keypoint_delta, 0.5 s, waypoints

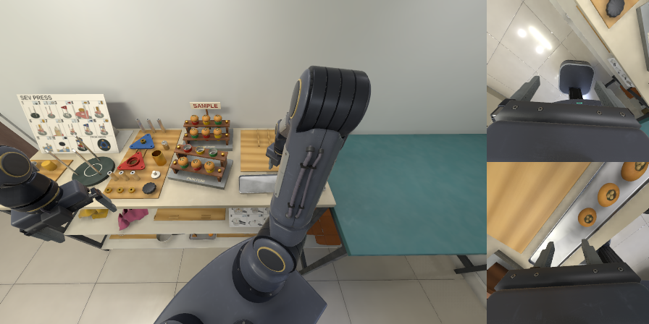R 147 593 446, -1 100 -1, 74 0 -68, 54. L -406 438 163, 0 100 0, 75 0 66, 110. Base. Head -41 50. Camera 687, 0 77 64, 100 0 0

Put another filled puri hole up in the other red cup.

R562535493497501505504501499 L500500500500500501500500501 B500500500
